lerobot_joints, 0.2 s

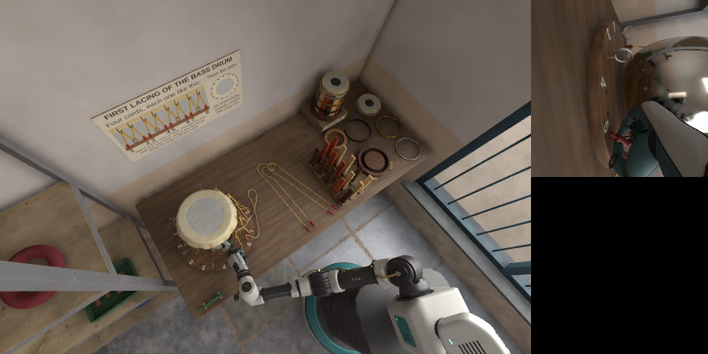R joints 49 5 38 -60 -78 42, 589 -436 32, -42 -57 -70, 70 -70 15, 2, tips 18 34 106, 19 57 108, 7 44 63, -10 42 56, -22 41 52. Torso joints 248. Base. Camera 560 -251 1405, -12 -36 -92, -97 25 3
{"j1.pos": 49.3, "j2.pos": 4.5, "j3.pos": 38.2, "j4.pos": -60.0, "j5.pos": -77.7, "j6.pos": 42.4, "grip.pos": 2, "thumb_x.pos": 17.9, "thumb_y.pos": 34.1, "thumb_z.pos": 105.7, "index_x.pos": 18.9, "index_y.pos": 57.4, "index_z.pos": 107.9, "middle_x.pos": 6.8, "middle_y.pos": 44.0, "middle_z.pos": 63.0, "ring_x.pos": -10.2, "ring_y.pos": 41.5, "ring_z.pos": 56.4, "little_x.pos": -21.6, "little_y.pos": 40.7, "little_z.pos": 51.5, "t1.pos": 248.3, "forward.pos": 0.0, "left.pos": 0.0, "turn_left.pos": 0.0}

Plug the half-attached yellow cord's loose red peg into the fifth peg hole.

{"j1.pos": 47.6, "j2.pos": 4.6, "j3.pos": 42.7, "j4.pos": -57.8, "j5.pos": -76.8, "j6.pos": 43.9, "grip.pos": 0, "thumb_x.pos": 18.3, "thumb_y.pos": 41.7, "thumb_z.pos": 102.2, "index_x.pos": 20.4, "index_y.pos": 48.5, "index_z.pos": 103.4, "middle_x.pos": 6.8, "middle_y.pos": 45.1, "middle_z.pos": 62.3, "ring_x.pos": -10.0, "ring_y.pos": 43.4, "ring_z.pos": 55.6, "little_x.pos": -21.5, "little_y.pos": 41.6, "little_z.pos": 50.6, "t1.pos": 248.3, "forward.pos": -0.1, "left.pos": 0.0, "turn_left.pos": 0.0}
